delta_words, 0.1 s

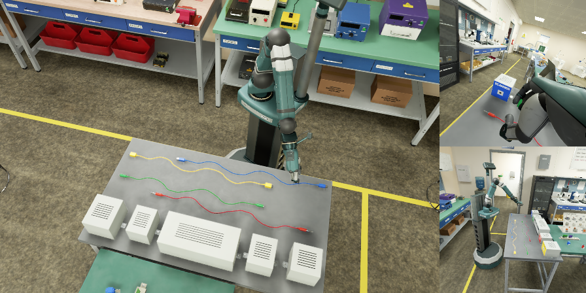R 349 1284 822, 38 90 -23, -29 -12 -95, 15, tips 17 26 106, 17 68 108, 6 44 74. Base. Camera 2369, 0 79 61, 100 0 0

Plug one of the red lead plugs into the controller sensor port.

R down 19 tipaway 0t500500500i500500500m500500500 B500500500
